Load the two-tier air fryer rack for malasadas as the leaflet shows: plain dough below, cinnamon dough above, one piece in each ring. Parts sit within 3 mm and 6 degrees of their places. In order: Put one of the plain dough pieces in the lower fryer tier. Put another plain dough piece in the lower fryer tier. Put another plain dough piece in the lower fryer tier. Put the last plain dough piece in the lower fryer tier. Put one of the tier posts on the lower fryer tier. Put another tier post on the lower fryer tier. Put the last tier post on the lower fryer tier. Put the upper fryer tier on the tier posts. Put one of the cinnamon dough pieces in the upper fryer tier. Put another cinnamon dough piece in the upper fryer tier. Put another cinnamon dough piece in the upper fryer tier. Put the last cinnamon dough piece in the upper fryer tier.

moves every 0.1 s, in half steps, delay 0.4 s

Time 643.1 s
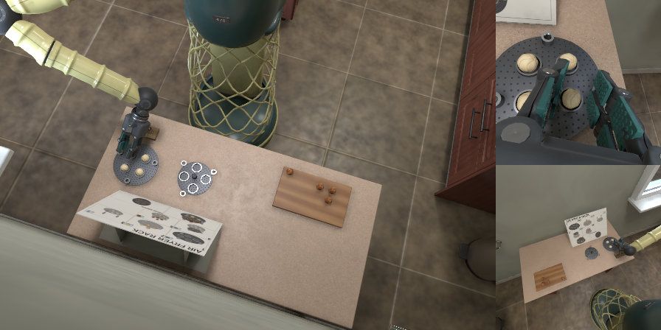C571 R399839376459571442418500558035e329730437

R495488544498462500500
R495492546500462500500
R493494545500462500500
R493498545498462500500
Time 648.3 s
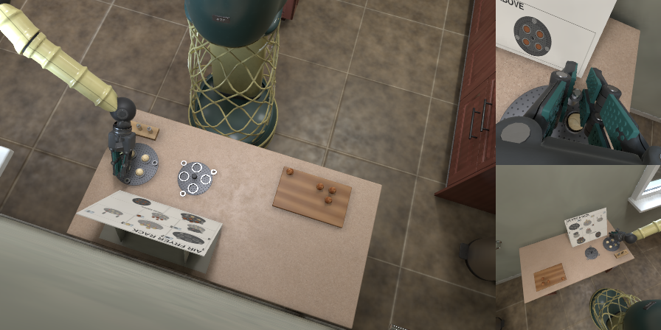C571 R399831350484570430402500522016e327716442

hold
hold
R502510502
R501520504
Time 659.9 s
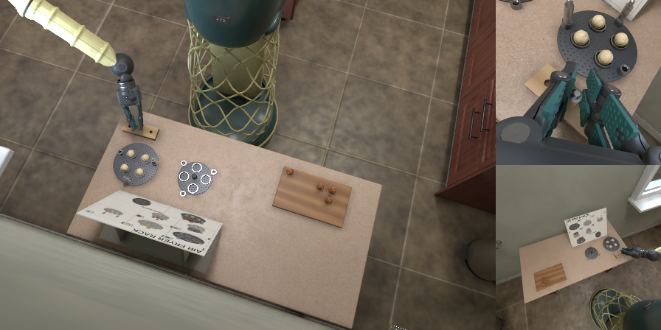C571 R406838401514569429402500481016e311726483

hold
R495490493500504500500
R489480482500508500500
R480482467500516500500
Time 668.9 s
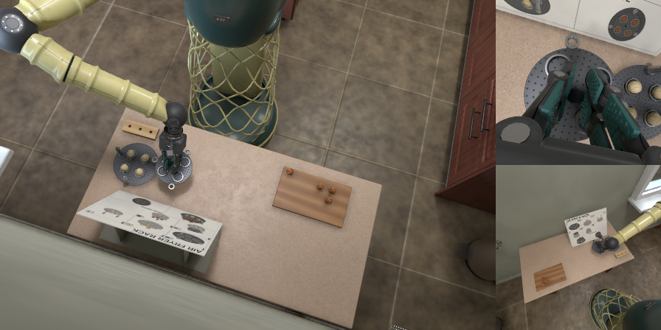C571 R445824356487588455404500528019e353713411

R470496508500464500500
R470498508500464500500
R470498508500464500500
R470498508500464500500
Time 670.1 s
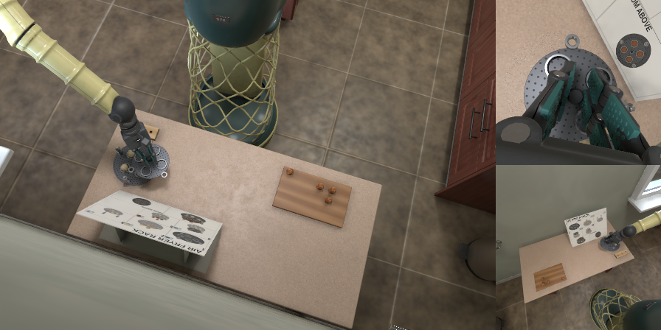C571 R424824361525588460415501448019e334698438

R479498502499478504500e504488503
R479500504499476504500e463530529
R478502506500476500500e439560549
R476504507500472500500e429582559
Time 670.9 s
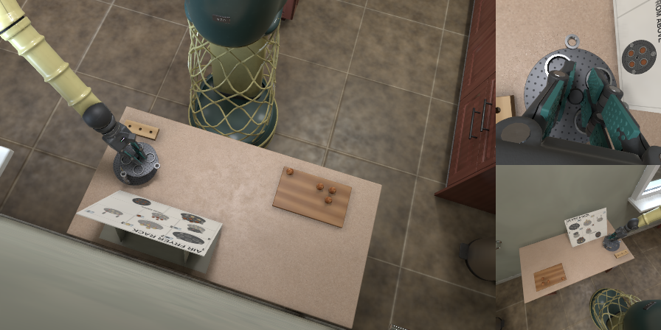C571 R414824363538589474443500418019e336688441

R491510502500480500500
R498506502500490500500
hold
hold
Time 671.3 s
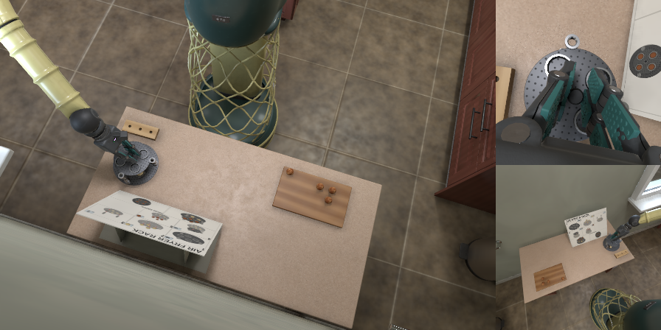C571 R408825365544589484466500406019e325704451

hold
hold
R500498498500498500500
R502498498
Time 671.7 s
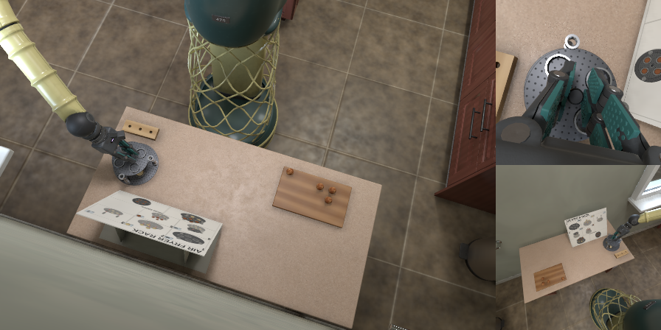C571 R407827366546588488474500403019e323708453

hold
hold
R504506503
R505512503502500500500
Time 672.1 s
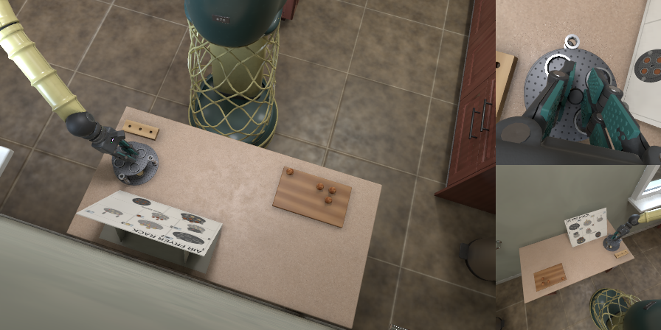C571 R407827365546588488475500403019e323708453

R505516503
R502516500
R502516500
R502512500
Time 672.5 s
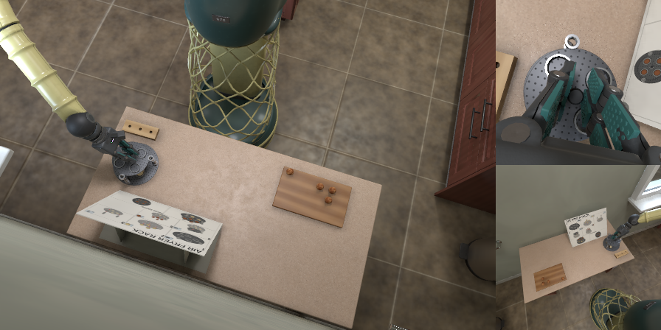C571 R407827366546588488475500403019e324708452

R502508500500502502500
hold
hold
R500502502500500500514
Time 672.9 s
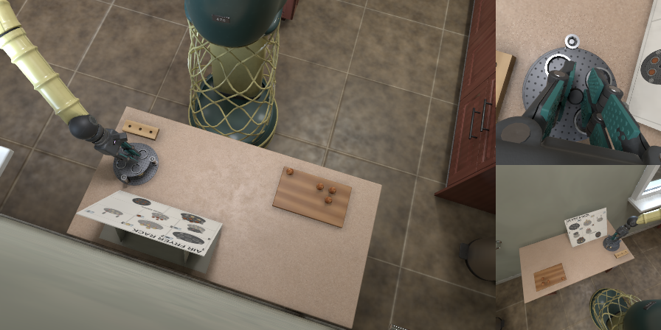C571 R408831366546588489475501403019e324710450

hold
hold
hold
hold
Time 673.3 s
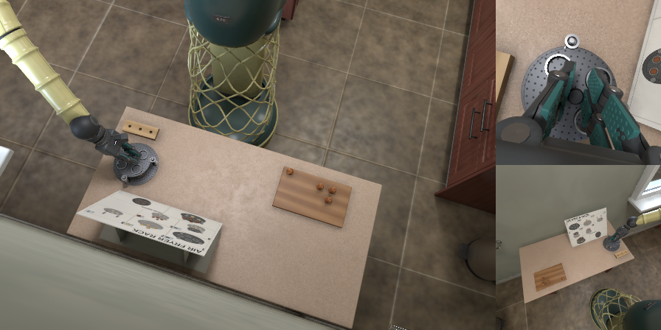C571 R408832366545589489474501403019e325710450

hold
R502476500
R502450498
R504422499
R515412505
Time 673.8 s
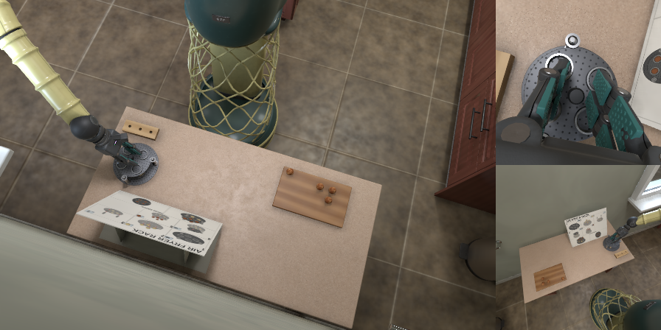C571 R407833366545589489474501403033e325710450

R550434514e510456502
R585470521500502498509e527456469
R605496525500504498500e540458445
R609508528500504498500e550458433
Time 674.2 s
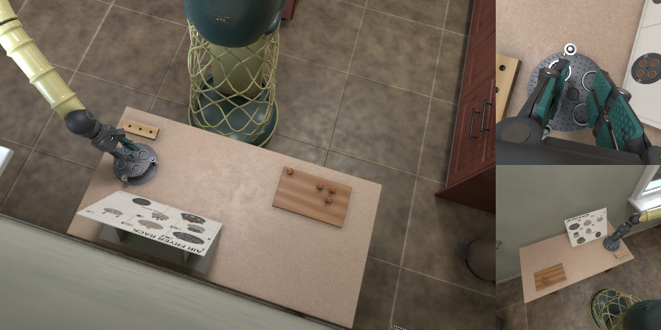C571 R408820366545589488474500403033e323706454

R609510528501504496500e565452421
R607510526499506496500e581446414
R604510521498506498500e587448414
R602510521499506496500e575476423
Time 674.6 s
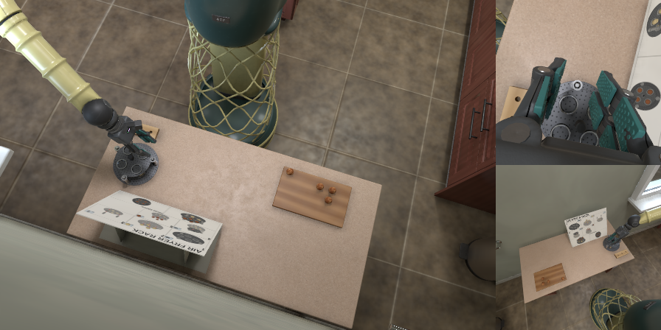C571 R426815371545588487472501404042e329696449

R602510521499506496500e543520439
R598510518499506496500e521554449
R599512514499508496500e514576450
R606512509499510496500e515590448
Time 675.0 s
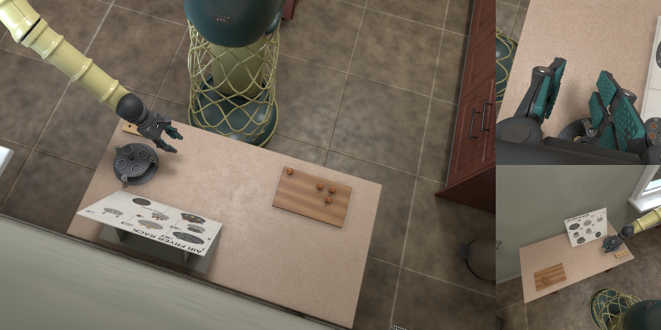C571 R449817376546588485468501405042e346685430

R611512506499510494500
R612512502497510493500
R611512498495512495500
R607512493495514495500
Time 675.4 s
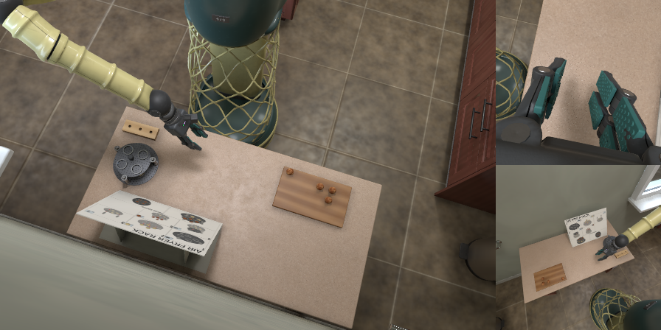C571 R471820379547586482463501407042e353693417

R609512487497514493500
R608514481497514493500
R607514475495514493500
R605512466495516495500
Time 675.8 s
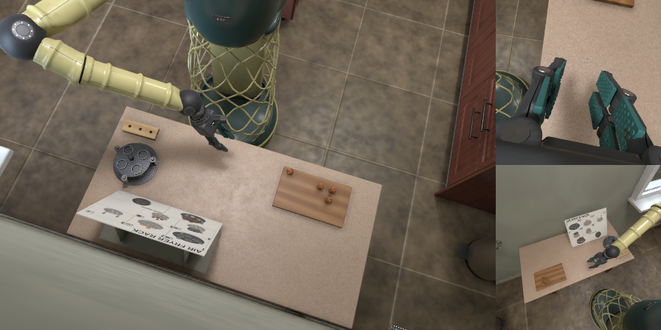C571 R495823379548585476455500411042e362712404

R602512461495516495500
R602512459493516494500
R602512459493518493500
R602512459493520493500
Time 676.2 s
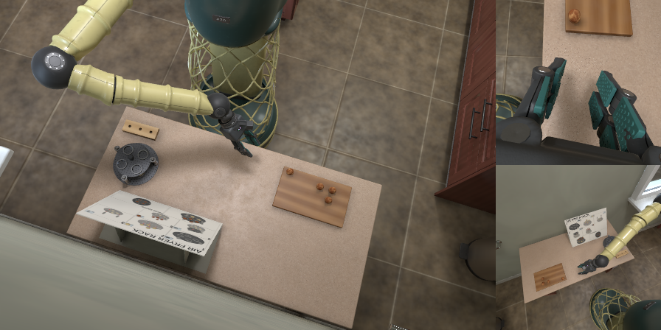C571 R518825375549582470446501416042e378728392

R595520462493520494500
R587530465493518494500
R563536472493516496500
R532540484495512497500
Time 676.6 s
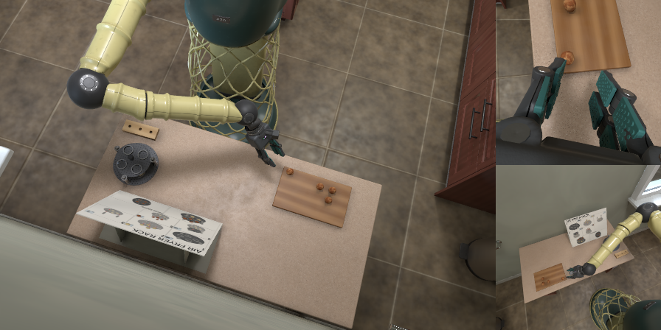C571 R541828366548579461436501423042e398740383

R507532493496508497500
hold
hold
R500500500
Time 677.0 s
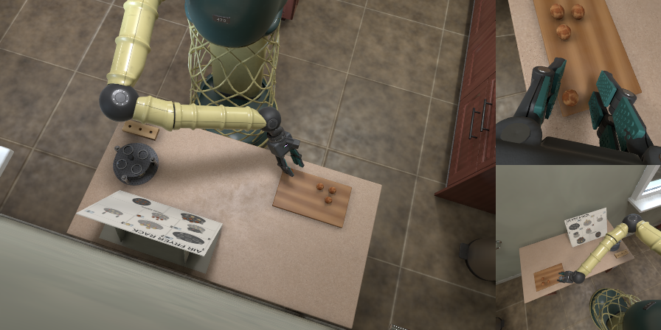C571 R558834360545575452427500432042e417753380

hold
hold
hold
R498500500
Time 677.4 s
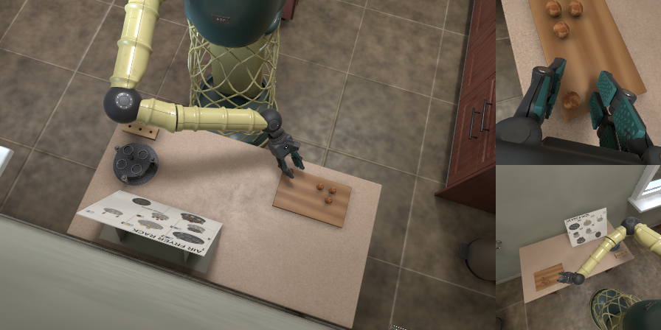C571 R558837359545574450425500434042e418758381

hold
R498500500
hold
hold
R500516500
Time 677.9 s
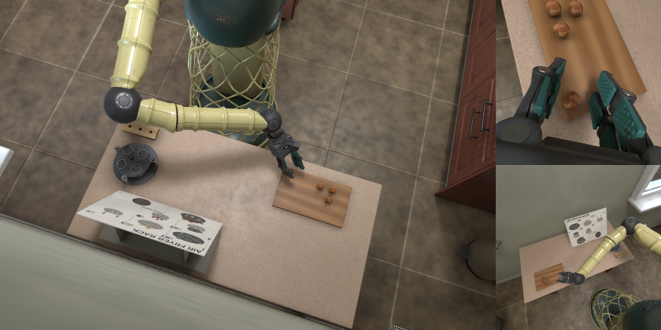C571 R558837359544574450425500434042e418758381

R500532502
R500534502
R500528502
R500516502
